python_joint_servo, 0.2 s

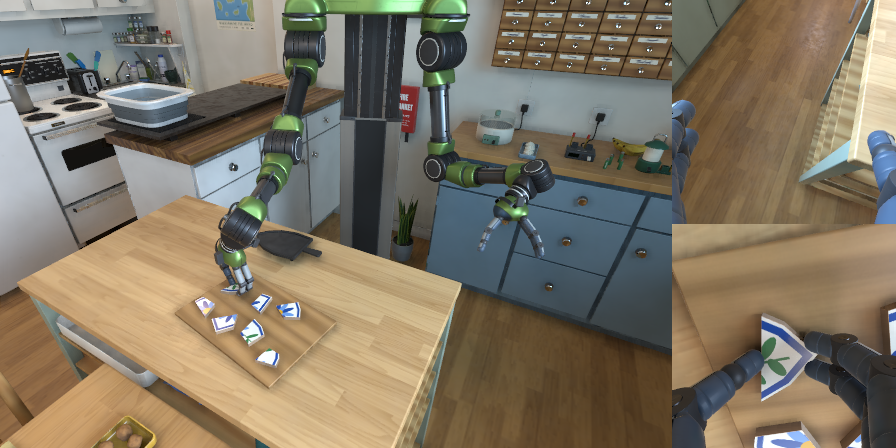R joints 3 45 39 -35 -104 -62, 672 -317 886, 1 0 -100, 56 83 0, 30, tips 0 -24 144, 12 24 146, -12 23 146. L joints 44 5 105 61 -106 41, 538 425 988, 75 -4 -66, -9 -99 -5, 126, tips 0 75 145, 12 -74 147, -12 -74 147. Torso joints 682. Base. Camera 1429 71 1591, -84 -12 -53, -14 99 0
right.servo_j([0.061, 0.786, 0.675, -0.604, -1.807, -1.077])
right.gripper.move(0.030)
right.move_thumb(0.000, -0.024, 0.144)
right.move_index(0.012, 0.024, 0.146)
right.move_middle(-0.012, 0.023, 0.146)
left.servo_j([0.769, 0.096, 1.832, 1.067, -1.847, 0.723])
left.gripper.move(0.126)
left.move_thumb(0.000, 0.075, 0.145)
left.move_index(0.012, -0.074, 0.147)
left.move_middle(-0.012, -0.074, 0.147)
torso.move(0.682)
base.move(0.000, 0.000, 0.000)

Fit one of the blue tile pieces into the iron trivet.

right.servo_j([0.062, 0.727, 0.853, -0.606, -1.883, -1.072])
right.gripper.move(0.015)
right.move_thumb(0.000, -0.013, 0.141)
right.move_index(0.012, 0.012, 0.143)
right.move_middle(-0.012, 0.012, 0.143)
left.servo_j([0.769, 0.095, 1.832, 1.068, -1.848, 0.723])
